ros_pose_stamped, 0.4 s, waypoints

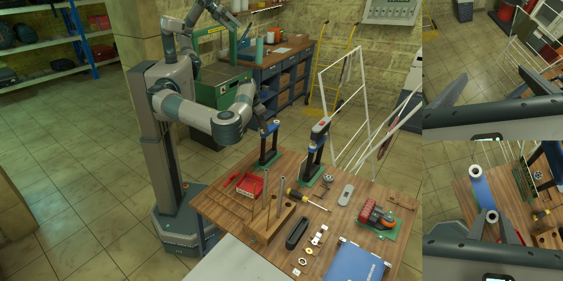R 541 -99 1053, 34 17 -93, 53 -85 4, 30. L 300 529 1427, 74 14 -66, 46 -82 34, 128. Base. Camera 566 -1174 1709, -23 80 -56, 97 23 -7
right_pose: {position: {x: 0.5412, y: -0.0991, z: 1.0530}, orientation: {x: -0.943, y: -0.273, z: -0.188, w: 0.033}}
right_gripper: {position: 0.0300}
left_pose: {position: {x: 0.2997, y: 0.5290, z: 1.4266}, orientation: {x: 0.863, y: 0.295, z: 0.407, w: 0.057}}
left_gripper: {position: 0.1280}
base: {forward: 0.0000, left: 0.0000, turn_left: 0.000}

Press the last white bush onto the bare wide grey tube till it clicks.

right_pose: {position: {x: 0.5410, y: -0.0994, z: 1.0370}, orientation: {x: -0.944, y: -0.274, z: -0.182, w: 0.033}}
right_gripper: {position: 0.0201}
left_pose: {position: {x: 0.3010, y: 0.5284, z: 1.4266}, orientation: {x: 0.863, y: 0.295, z: 0.407, w: 0.057}}
base: {forward: 0.0003, left: 0.0005, turn_left: 0.000}
